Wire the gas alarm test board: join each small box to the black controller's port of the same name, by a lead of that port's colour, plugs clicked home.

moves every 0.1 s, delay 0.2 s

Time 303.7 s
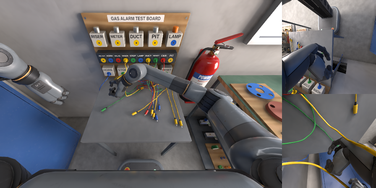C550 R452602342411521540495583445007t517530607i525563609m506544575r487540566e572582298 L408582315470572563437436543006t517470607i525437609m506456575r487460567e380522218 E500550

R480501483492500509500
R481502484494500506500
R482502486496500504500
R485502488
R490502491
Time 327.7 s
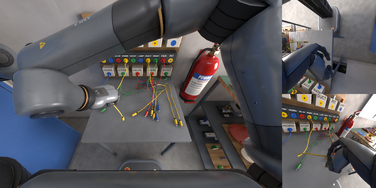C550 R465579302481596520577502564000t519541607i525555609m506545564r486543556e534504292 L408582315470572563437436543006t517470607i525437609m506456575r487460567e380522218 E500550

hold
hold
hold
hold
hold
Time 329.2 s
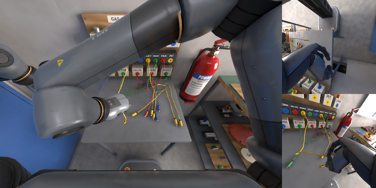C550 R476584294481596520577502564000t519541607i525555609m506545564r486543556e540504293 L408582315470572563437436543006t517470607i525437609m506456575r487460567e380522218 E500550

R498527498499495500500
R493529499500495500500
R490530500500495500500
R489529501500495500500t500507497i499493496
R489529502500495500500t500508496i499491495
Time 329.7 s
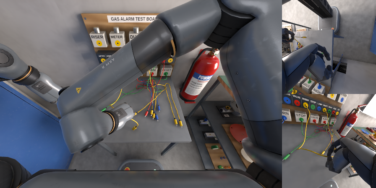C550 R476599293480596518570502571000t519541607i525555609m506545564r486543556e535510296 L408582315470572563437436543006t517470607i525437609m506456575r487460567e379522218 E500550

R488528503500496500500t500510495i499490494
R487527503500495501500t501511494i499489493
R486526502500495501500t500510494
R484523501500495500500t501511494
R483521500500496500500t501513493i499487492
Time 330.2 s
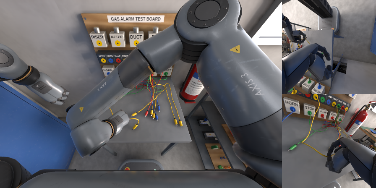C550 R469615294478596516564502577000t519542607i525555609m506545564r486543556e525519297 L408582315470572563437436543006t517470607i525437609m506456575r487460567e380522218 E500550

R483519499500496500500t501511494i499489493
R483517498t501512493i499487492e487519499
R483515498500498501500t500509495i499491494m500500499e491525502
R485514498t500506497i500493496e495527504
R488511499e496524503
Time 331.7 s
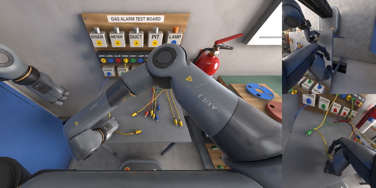C550 R455630294477596514558502582011t517527608i526566609m506544575r487541566e516536297 L408582315470572563437436543006t517470607i525437609m506456575r487460567e380522218 E500550

R501479500t500502499i500498499e508492503
R501472500t501507498i500494498m500500498r500500498
R500481500t500499500i500499500m500501500r500500501
R500493500t500504498i499495498m500500498r500500499
R500499500t499498501i500501501m500500501r500500501
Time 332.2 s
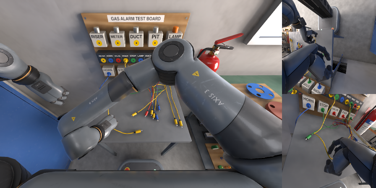C550 R455620294477596514558502582005t518531606i525562608m506544574r487541565e520532298 L408582315470572563437436543006t517470607i525437609m506456575r487460567e379522218 E500550

Rt500502500i500497500
Rt500498502i500502502
Rt500499501
hold
Ri500501500
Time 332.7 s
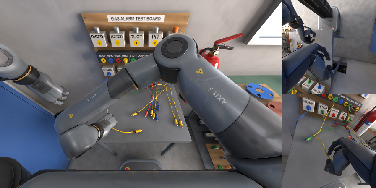C550 R455620294477596514558502581005t517531607i525561609m506544575r487541566e520532298 L408582315470572563437436543006t517470607i525437609m506456575r487460567e380522218 E500550

hold
hold
Rt500505500i500495500
hold
Rt500505500i500495500
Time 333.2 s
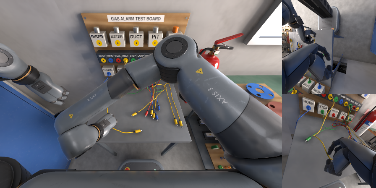C550 R455620294477596514558502581005t517531608i525562609m506544575r487541566e520532298 L408582315470572563437436543006t517470607i525437609m506456575r487460567e380522218 E500550

Rt500503500i500495500
Rt500502500i500495500
Rt500503500i500495500
Rt500503500i500494499
Rt500504500i500495499
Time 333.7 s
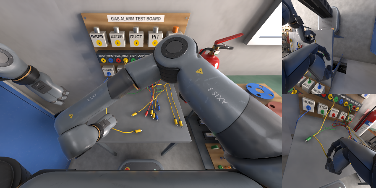C550 R455620294477596514558502581000t517536608i525554609m506544575r487541566e520532298 L408582315470572563437436543006t517470607i525437609m506456575r487460567e380522218 E500550

Rt500505499i499495498
Rt500505499
Rt500501499i500499499
Rt501505497i500496497m500500499
Rt501508495i499492495m500500497r500500497
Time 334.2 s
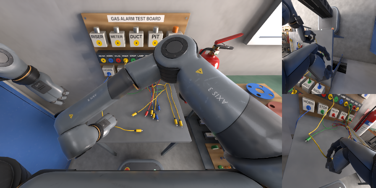C550 R455620294477596514558502581000t517538609i524551610m506544575r487541566e520532298 L408582315470572563437436543006t517470607i525437609m506456575r487460567e380522218 E500550

Rt502511494i499490493
R503499499500501500500m500500497r500500497
R509498498500504500500m500500497r500500497
R514498497500506500500m500500497r500500497
R517498496500507500500m500500497
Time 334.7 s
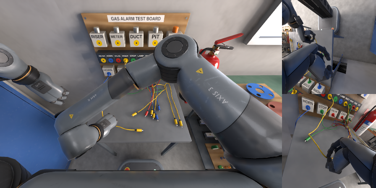C550 R457619293477596515560502580000t517538608i524551609m506544571r487541563e521532299 L408582315470572563437436543006t517470607i525437609m506456575r487460567e380522218 E500550

R519498496500508500500m500500497r500500497
R519499496500509500500m500500497
R520502496500509500500m500500497r500501497
R521505497500510499500m500500497
R521507498500510499500
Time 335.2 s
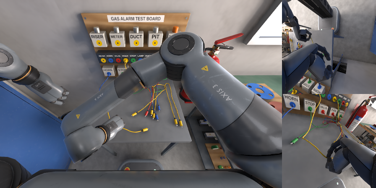C550 R467619291479596518572502570000t517538608i524551609m506544566r487541558e524532301 L408582315470572563437436543006t517470607i525437609m506456575r487460567e380522218 E500550

R519510498500510500500m500501498r500501499
R515512498500509500500
R511514499500508499500r500501499
R508515499500508499500
R506515500500507500500
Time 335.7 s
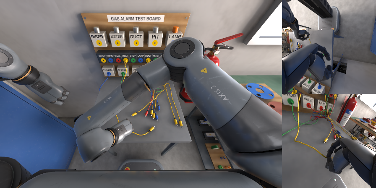C550 R477625290484596522583502556000t517538608i524551609m506545563r486542557e526536302 L408582315470572563437436543006t517470607i525437609m506456575r487460567e379522218 E500550

R504511500500505501500t501509495i499492495m500500501r500500501
R502506500t501501497i500501497m500499504r500499504
Rt500492499i501511499m500500506r500500506
Rt500488500i501516500m500499508r500498509
Rt500487501i501515501m500499508
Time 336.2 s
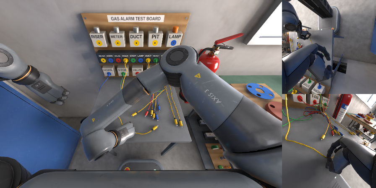C550 R479630290485596523587502549000t517538607i525553608m506544567r487542560e526540302 L408582315470572563437436543006t517470607i525437609m506456575r487460567e380522218 E500550

Rt500493501i501507501m500500505
Rm500500503
hold
R501499498
R504498493
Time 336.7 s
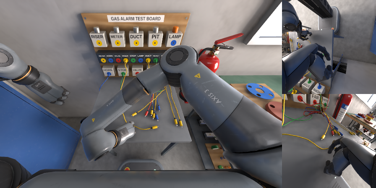C550 R478630290485596523587502549012t517526608i526567609m506544575r487540566e526539302 L408582315470572563437436543006t517470607i525437609m506456575r487460567e380522218 E500550

R506495490
R505490491
R503482495t500503500i500498500
R502471498t500503499i500497499m500500499e505478498
R501471500500500499500t500502500i500498500m500501500e503472496
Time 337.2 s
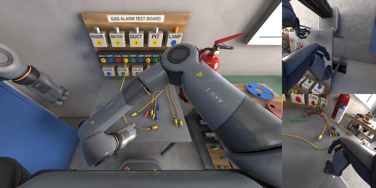C550 R481625286485596523587502549012t517526608i526566609m506544575r487540566e527537303 L408582315470572563437436543006t517470607i525437609m506456575r487460567e380522218 E500550

R500484500t500501499i500499499e500483496
Rt501504498i500496498m500500499r500500498
Rt500502500i500498500m500500501r500500501
Rt500501500i500498500m500499500r500499500
R499495502498498501500t499498501i500501501m500500501r500500501
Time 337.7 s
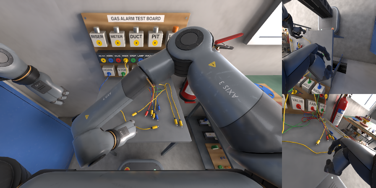C550 R481617286486596523587501549005t518531607i525562607m506544574r487540566e528529301 L408582315470572563437436543006t517470607i525437609m506456575r487460567e380522218 E500550

R495485507495494502500t500502499i500497499m500500499r500500499
R490480515491487503500t500500501i500501501m500500501r500500501
R485483524487480505500m500500501
R480489531486474507500t500499501i500502501m500500501r500500501
R477494534487469509500
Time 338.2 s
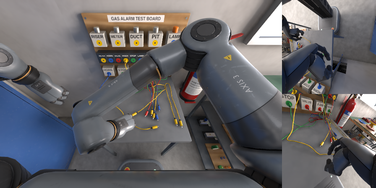C550 R476610292478597507576513564005t517531608i525562609m506544575r487540567e539525304 L408582315470572563437436543006t517470607i525437609m506456575r487460567e380522218 E500550

R475497534490466510500
R475501534495465510500
R475504533501464509500
R475507532506464509500
R475510531509465508500
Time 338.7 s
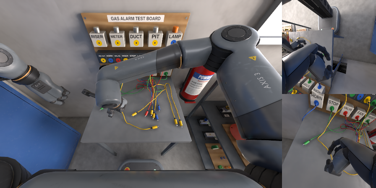C550 R463609310470592476521531593006t517530608i525563609m506544576r487540567e556531306 L408582315470572563437436543006t517470607i525437609m506456575r487460567e379522218 E500550

R475513529513468506500
R477515526515472504500
R480518522515476503500
R484521517512483502500
R489523510508490501500
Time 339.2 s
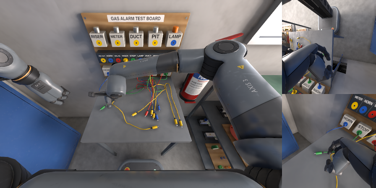C550 R451616326476595482464509593006t517530608i525563609m506544576r487540567e556539308 L408582315470572563437436543006t517470607i525437609m506456575r487460567e380522218 E500550

R494520505504495500500
hold
R500503499
hold
hold
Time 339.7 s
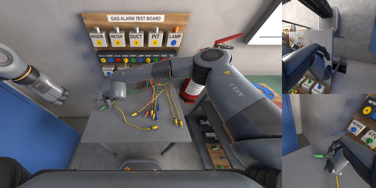C550 R448624329477596486455502589006t517530608i525563609m506544576r487540567e552544308 L408582315470572563437436543006t517470607i525437609m506456575r487460567e380522218 E500550

R495503501499499499500
R490507502497497497500
R489508503496496495500
R490508503497496496500
R493509500498498498500
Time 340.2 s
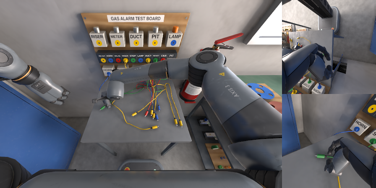C550 R445626330482597482452507587006t517530608i525563609m506544576r487540567e548546308 L408582315470572563437436543006t517470607i525437609m506456575r487460567e380522218 E500550

R497510498
R500510499
R500508499
R499505500
R500504499
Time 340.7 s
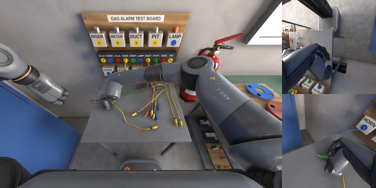C550 R443631330484597480450510586006t517530608i525562608m506544576r487540567e545550308 L408582315470572563437436543006t517470607i525437609m506456575r487460567e379522218 E500550

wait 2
R500503499i500501502
R500502499
hold
Rt500503500i500499502
Rt500505500i500496501
hold
Rt500504500i500495500
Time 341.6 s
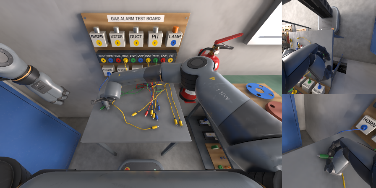C550 R443631330483597480450509586004t517531608i525561609m506544576r487540567e545549308 L408582315470572563437436543006t517470607i525437609m506456575r487460567e379522218 E500550

Ri500495500
Rt500500499i500499499m500500499
Rt501506497i500494497m500500497r500500497
Rt502511494i499490493
R500501500t502513493i499488493m500500497r500500497
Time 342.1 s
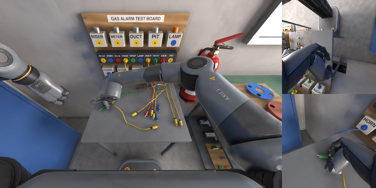C550 R443631329484597480450509586000t518535607i525556608m506544575r487540567e545550308 L408581315470572563437436543006t517470607i525437609m506456575r487460567e379522218 E500550

R500497500t502513494i499488493m500500497r500500497
R500491499m500500497r500500497
R500484499t502508497i499492496m500500497r500500497
R499480498t502504499i500495498m500500497r500500497
R499478498m500500497
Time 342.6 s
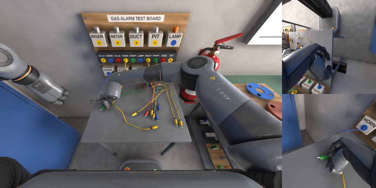C550 R443629329484597480450510586000t516539606i525553607m506544570r487540562e545548308 L408582315470572563437436543006t517470607i525437609m506456575r487460567e380522218 E500550

R499478499t502505498m500500497r500501497
R500486499m500500497
hold
Rm500501498r500501499
hold
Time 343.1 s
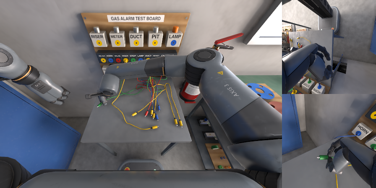C550 R442619328484597480450510586000t516538607i525554608m506544566r487541558e547543308 L408582315470572563437436543006t517470607i525437609m506456575r487460567e380522218 E500550

R501498501499501500500
R505490504496507502500m500500499r500501499
R510482507493515504500
R515479510489523506500e515488500
R519480513486529507500
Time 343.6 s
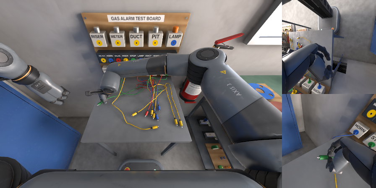C550 R444615330478595476460513591000t516538607i525554608m506545564r486543557e550542308 L408582315470572563437436543006t517470607i525437609m506456575r487460567e380522218 E500550

R522483514484532508500
R522484515483533509500
R521485514484534509500
R520487513484534508500
R519488513484534508500
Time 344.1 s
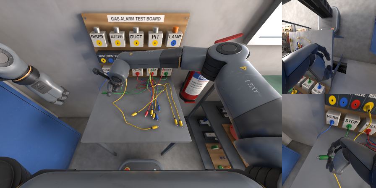C550 R454605337448581473513539591000t516538607i525554608m506545563r486543556e561538307 L408582315470572563437436543006t517470607i525437609m506456575r487460567e379522218 E500550

R519488514484534509500t502506498i499493497
R519489514485533509500t502508497i499492496
R518490513485533508500t502506497i499493496
R517490514485534508500t503509496i500492495
R517490515485534508500t503510495i499490494
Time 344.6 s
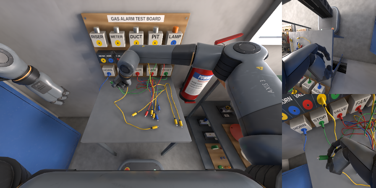C550 R464598345423564494552567553000t516538607i524553608m506545563r486543556e569538306 L408582315470572563437436543006t517470607i525437609m506456575r487460567e379522218 E500550

R517490515484534508500t503512494i499489493
R518490517484534508500t503513493i499488492
R517490518484533508500t504514492i499487491
R516490520484533508500t505514493
R515491522485532507500e499497500
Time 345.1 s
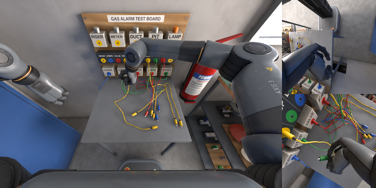C550 R473592356421555528555583493000t515539606i524552608m506545563r486543556e574538305 L408582315470572563437436543006t517470607i525437609m506456575r487460567e379522218 E500550

R514492524487528506500
R513494527491519504500
R511496529494511502500
R507498527
R504500523500501500500
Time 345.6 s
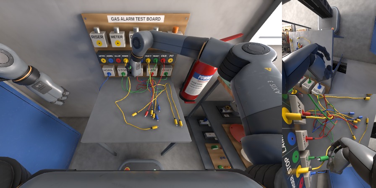C550 R481589370433556549535582454000t515539606i524552608m506545563r486543556e571539306 L408582315470572563437436543006t517470607i525437609m506456575r487460567e379522218 E500550

R502500513
Rt504510495i499490494
Rt503505498i499494497
hold
hold
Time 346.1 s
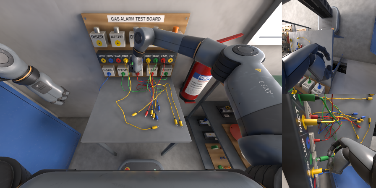C550 R483589377433556549534582454000t515539607i524552609m506545563r486543556e568540307 L408582315470572563437436543006t517470607i525437609m506456575r487460567e379522218 E500550

R497501503499505502500t504506497
R496502506498509505500
R496502506497510506500
R497501506497509505500
R497501504499506503500
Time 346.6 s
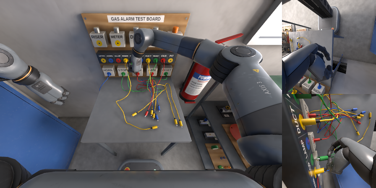C550 R482589379436554555525582448000t515539607i524553609m506545563r486543556e567541307 L408582315470572563437436543006t517470607i525437609m506456575r487460567e380522218 E500550

hold
R500500499
hold
hold
R502498500500498499500
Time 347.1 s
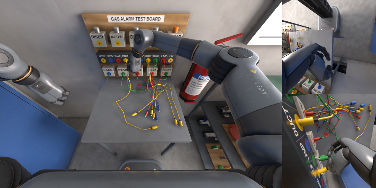C550 R481590380437553558520582446000t515538607i524553609m506545563r486543556e567542307 L408582315470572563437436543006t517470607i525437609m506456575r487460567e380522218 E500550

R504497500501496498500
R503497502501497498500
R501499504
R500499504
R501499503
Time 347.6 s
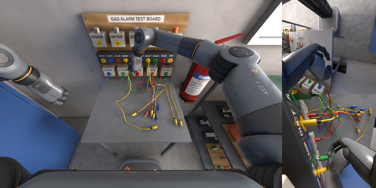C550 R482589381436554556524582448000t515538607i524553609m506545563r486543556e566541307 L408582315470572563437436543006t517470607i525437609m506456575r487460567e379522218 E500550

R503498502501499499500
R504498501502499498500
R505497500503499498500t503507497i499492496
R506497500504498498500t503509496i499491494
R506496501504498498500t503511495i499489493
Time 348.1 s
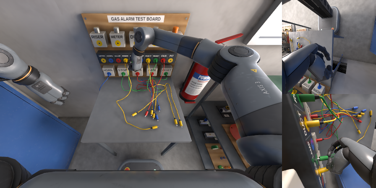C550 R483588381437554556526583450000t515539607i524553609m506545563r486543556e567540307 L408582315470572563437436543006t517470607i525437609m506456575r487460567e380522218 E500550

R506495501504498497500t504512494i499488492
R505494501504498497500t504513493i499486490
R505494502504499498500t504514492i499484489
hold
hold
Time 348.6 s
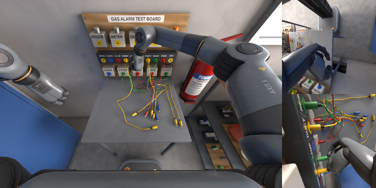C550 R486587380437553557532584457000t515540607i525554610m506545563r486543556e570538306 L408582315470572563437436543006t517470607i525437609m506456575r487460567e380522218 E500550

R500497502i499483488
hold
hold
R499494503
R499492505
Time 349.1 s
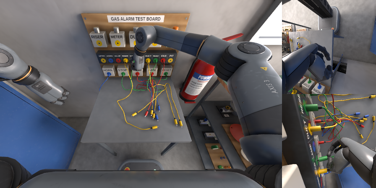C550 R486586380437553557532584457000t515540607i525554610m506545563r486543556e570538306 L408582315470572563437436543006t517470607i525437609m506456575r487460567e380522218 E500550

R499492508
R500495509
R501496509
R501495510
R500496509
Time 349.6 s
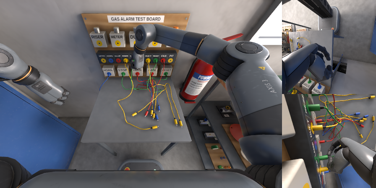C550 R486585383437553557532584457000t515542606i525556612m506545563r486543556e568538307 L408582315470571563437436543006t517470607i525437609m506456575r487460567e380522219 E500550

R499496508
R498496508502500500500
R498497507
R500498504
R501497500
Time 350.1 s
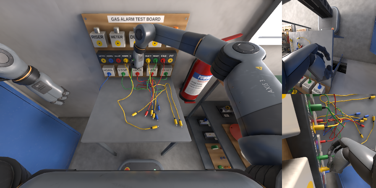C550 R485585383438554557533584457000t515543605i525556611m506545563r486543556e567538307 L408582315470571563437435543006t517470607i525437609m506456575r487460567e379522219 E500550

R501497499
R501497498
hold
hold
hold
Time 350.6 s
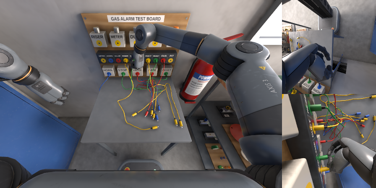C550 R486585382437553557532584457000t515542606i525556612m506545563r486543556e569538306 L408582315470572563437436544006t517470607i525437609m506456575r487460567e380522218 E500550

R500497501
R500497504
R500497505
hold
R501497504
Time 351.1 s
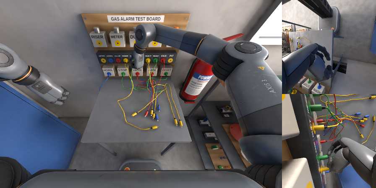C550 R486585383437553557533584457000t515543606i525556612m506545563r486543556e568538307 L408582315470572563437436543006t517470607i525437609m506456575r487460567e379522219 E500550

R501497502
R501497501
R501497500
hold
hold
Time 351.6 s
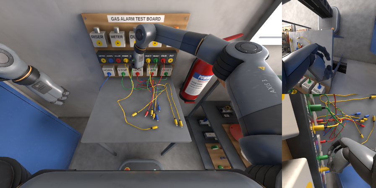C550 R486585382437553557532584457000t515542606i525556612m506545563r486543556e568538306 L408582315470572563437436543006t517470607i525437609m506456575r487460567e380522218 E500550

Rt505511494 L496500500501500497500t500503500i500497500
Rt504506496i499487490m500500503r500499502 L492501500502501494500t500506500i500495500
Rt503496500i500498495m500500506r500499505 L489503501503501492500
R501496500t502488502i500505497m500498509r500497507 L488505503504501491500
R503495497t502487503i501506498m500499508r500498507 L489508506504502490500
R506495493t501488502i500505498m500500506r500499505 L490511509504502489500
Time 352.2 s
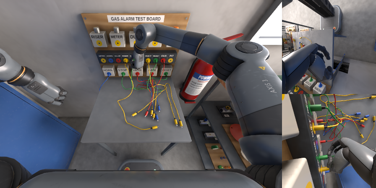C550 R486584382437553557532585457000t516540606i525558610m506544567r487542560e568537306 L404583316478572566431440542013t517475607i526433609m506456575r487460567e381522214 E500550

R509495487t500495500r500500504 L490515512505502489500
R511493479t500500499i500501500 L490519515505501488500
R515491470t500502500r500500501 L492522517505501488500
R521490463498500501500i500499501 L493525519506502487500
R531493462492505506500 L495529522506502487500
